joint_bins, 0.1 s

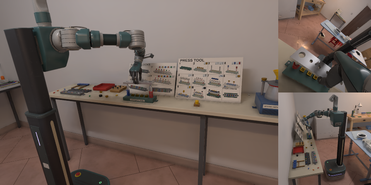R joints 83 53 -102 78 -75 106 26, 461 -333 147, 0 -1 -100, -100 1 0, 46, tips 16 17 125, 24 78 126, 6 77 125, -10 43 56, -22 41 51. Torso joints 771. Base. Camera -623 -864 457, 85 42 -31, 42 -91 -8

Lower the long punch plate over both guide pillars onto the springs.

128 128 128 127 128 128 125 82 128 128 128 128 128 128 128 128 128 128 128 128 128 128 128 128 128 128 128
